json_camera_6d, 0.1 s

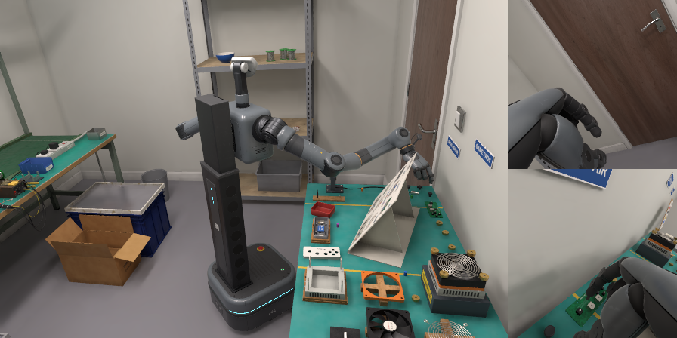R 763 45 1627, 37 85 37, 14 34 -93, 31, tips 17 14 123, 26 79 125, 6 44 75, -13 40 67. L 83 -273 2252, 50 78 39, -85 53 2, 7, tips 16 -29 124, 25 -63 125, 6 -44 75, -13 -40 67. Base. Camera 910, -8 -90 -44
{"right": {"position": [0.763, 0.045, 1.627], "rotation": [0.918, -0.397, -0.005, 0.143, 0.344, -0.928], "gripper": 0.031, "thumb": [0.017, 0.014, 0.123], "index": [0.026, 0.079, 0.125], "middle": [0.006, 0.044, 0.075], "ring": [-0.013, 0.040, 0.067]}, "left": {"position": [0.083, -0.273, 2.252], "rotation": [0.190, 0.337, -0.922, -0.845, 0.534, 0.021], "gripper": 0.007, "thumb": [0.016, -0.029, 0.124], "index": [0.025, -0.063, 0.125], "middle": [0.006, -0.044, 0.075], "ring": [-0.013, -0.040, 0.067]}, "base": [0.000, 0.000, 0.000]}

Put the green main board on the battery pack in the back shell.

{"right": {"position": [0.755, 0.070, 1.620], "rotation": [0.913, -0.371, -0.169, -0.013, 0.388, -0.922], "gripper": 0.031, "thumb": [0.017, 0.014, 0.123], "index": [0.026, 0.078, 0.125], "middle": [0.006, 0.044, 0.076], "ring": [-0.013, 0.040, 0.067]}, "left": {"position": [0.083, -0.273, 2.251], "rotation": [0.190, 0.337, -0.922, -0.845, 0.534, 0.021], "gripper": 0.007, "thumb": [0.016, -0.029, 0.124], "index": [0.025, -0.062, 0.125], "middle": [0.006, -0.044, 0.074], "ring": [-0.013, -0.041, 0.066]}, "base": [0.000, 0.000, 0.000]}
